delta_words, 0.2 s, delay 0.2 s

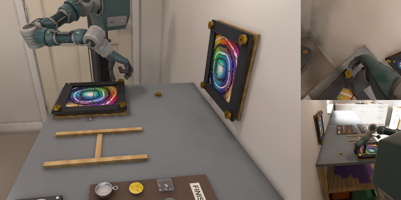R -134 394 994, 1 100 0, 89 -1 46, 43, tips 16 19 124, 23 77 125, 6 77 125, -10 40 66, -21 39 59. Base. Camera 452, 1 46 89, 100 -2 0

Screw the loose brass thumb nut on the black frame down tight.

R right 1 down 6 tipaway 0 close 12t500509499i500495500m500494499r500500498l500500498 B500500500
